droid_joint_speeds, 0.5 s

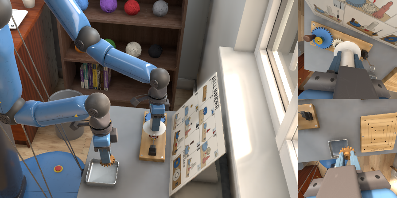R joints 16 -7 123 0 -111 -16, 386 -303 166, 10 -3 -99, 0 -100 3, 21. L joints -32 36 53 0 -89 37, 557 -79 107, 0 0 -100, 10 -100 0, 38. Torso joints 730. Base. Camera 466 -1114 1124, 4 76 -65, 100 -1 6

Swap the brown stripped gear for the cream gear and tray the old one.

[0.00, 0.00, 0.00, 0.00, 0.00, 0.00, 1.00, 0.00, 0.02, -0.11, 0.00, 0.09, 0.00, 1.00, 0.000, 0.000, 0.000, 0.000]
